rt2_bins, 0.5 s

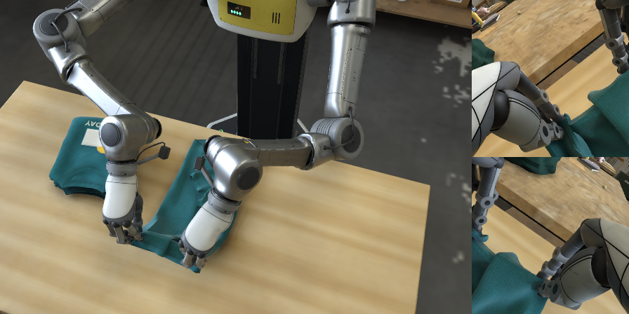R 775 -75 926, 8 13 -99, 99 12 9, 0, tips 17 42 134, 25 57 137, 5 59 135, -11 51 132. L 781 62 925, 6 -13 -99, -97 21 -9, 0, tips 17 -41 135, 26 -56 136, 8 -58 135, -11 -51 131. Base. Camera 1201 299 1908, -57 -19 -80, -31 95 0

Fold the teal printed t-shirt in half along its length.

0 97 130 155 130 115 127 255 128 128 128 128 128 128 128 128 128 128 128 128 97 129 156 125 116 130 255 128 128 128 128 128 128 128 128 128 128 128 128 128 128 128
